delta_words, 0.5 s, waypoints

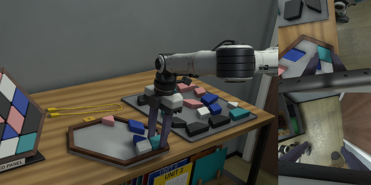R 968 466 1800, 0 100 0, 93 0 38, 128. L 133 655 1159, 0 100 0, 65 -1 -76, 46. Base. Camera 692, 4 39 92, 99 -11 0

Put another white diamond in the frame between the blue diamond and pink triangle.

R right 0 L up 14 away 1 tipaway 0 open 15 B500500500
